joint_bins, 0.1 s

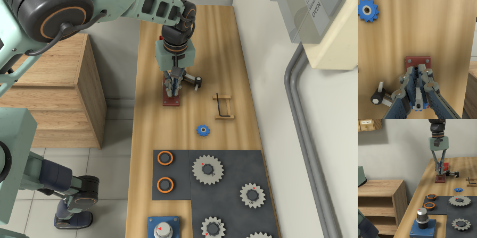R joints -11 44 34 93 -29 52 -50, 471 303 68, 0 0 -100, -96 -27 0, 6. Torso joints 344. Base. Camera 440 -264 769, 6 55 -84, 100 -2 6

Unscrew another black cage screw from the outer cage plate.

134 132 137 126 120 132 89 0 128 128 128 128
